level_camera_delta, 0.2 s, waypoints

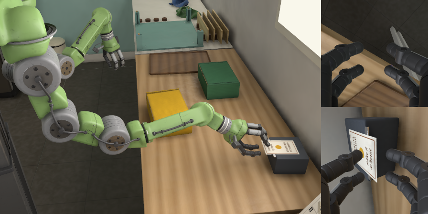R 331 766 908, 85 53 -4, -53 85 2, 31, tips 18 -23 147, 18 24 147, -18 24 147, -18 -23 146. L -246 710 1481, 12 99 11, -64 0 77, 30, tips 18 24 147, 18 -23 146, -18 -23 146, -18 23 147. Base. Camera 1711, -2 55 84, 100 3 0

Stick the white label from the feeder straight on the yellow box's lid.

R513503499500500500501t500500500i500500500m500500500r500500500 L500500500500500500501t500501500i500500500m500500500r500500500 B500500500
